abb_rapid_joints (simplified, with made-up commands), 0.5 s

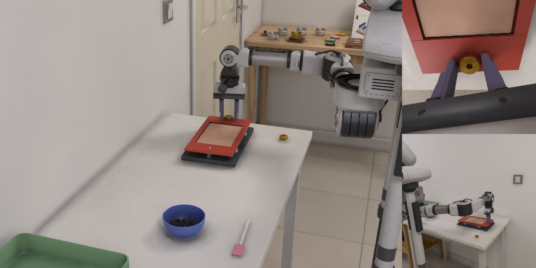R joints 80 95 -89 88 95 -91 -95, 698 -334 63, 0 0 -100, 98 22 0, 38. Torso joints 566. Base. Camera 182 1476 825, 30 -86 -41, -95 -33 0
MoveAbsJ [79.9,95.1,-89.4,87.5,95.0,-91.0,-95.1], v10, fine, tool0;
g_MoveTo 38.2;
Set_torso [565.7];
Set_base [0.0,0.0,0.0];

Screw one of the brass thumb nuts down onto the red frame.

MoveAbsJ [80.0,94.0,-88.5,87.6,93.9,-91.7,-113.8], v10, fine, tool0;
g_MoveTo 0.2;
Set_torso [567.3];
Set_base [-0.1,-0.1,0.0];
